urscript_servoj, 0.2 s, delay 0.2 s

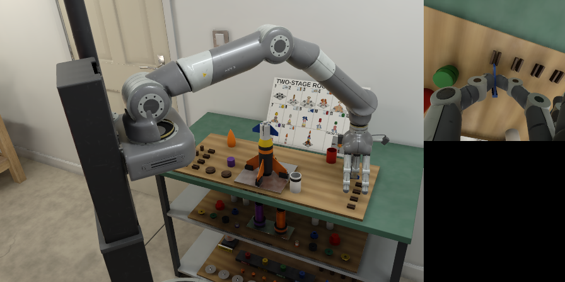R joints 0 72 -7 62 -5 53 103, 751 -43 72, 1 0 -100, -58 -82 0, 0, tips 0 -11 175, 30 112 167, 0 9 177, -30 112 167. Torso joints 907. Base. Camera -65 -970 912, 26 83 -50, 94 -34 -9
servoj([-0.0033, 1.2583, -0.1208, 1.0897, -0.0859, 0.9228, 1.7994])
rq_move(255)
set_thumb([0.000, -0.011, 0.175])
set_index([0.030, 0.112, 0.167])
set_middle([0.000, 0.009, 0.177])
set_ring([-0.030, 0.112, 0.167])
set_torso([0.907])
set_base([0.000, 0.000, 0.0000])

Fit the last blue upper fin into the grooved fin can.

servoj([0.0465, 1.0416, 0.0563, 1.4046, -0.3063, 0.8042, 1.1974])
set_thumb([0.000, 0.006, 0.167])
set_index([0.030, 0.099, 0.175])
set_middle([0.000, -0.019, 0.163])
set_ring([-0.030, 0.099, 0.175])
set_torso([0.906])
set_base([0.000, 0.000, -0.0001])
